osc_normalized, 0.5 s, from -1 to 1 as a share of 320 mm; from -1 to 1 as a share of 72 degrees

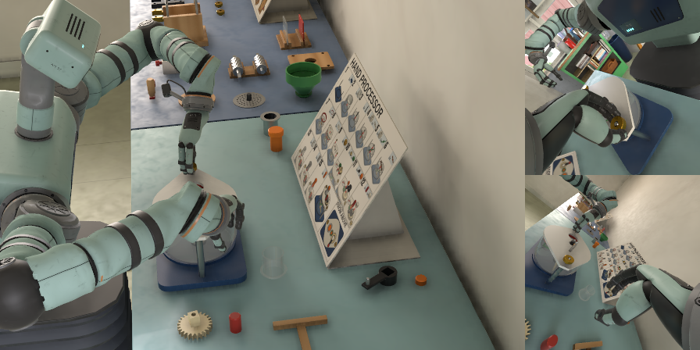R 413 -236 208, 13 22 -97, 49 83 26, 39, tips 13 13 104, 20 65 106, 5 65 106. L 364 105 140, -3 0 -100, 26 97 -1, 20, tips 13 -22 104, 20 -54 105, 5 -55 105. Base. Camera 349 -1395 1082, 9 83 -55, 99 -13 -4

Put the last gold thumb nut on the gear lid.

[0.000, 0.000, 0.000, 0.000, 0.000, 0.000, 0.02, 0.000, 0.000, 0.000, 0.000, 0.000, 0.000, 0.000, 0.000, 0.000, 0.001, -0.001, -0.003, 0.000, 0.000, 0.000, 0.33, -0.005, 0.055, 0.010, 0.003, -0.036, 0.006, 0.001, -0.026, 0.004, 0.000, 0.000, 0.000]
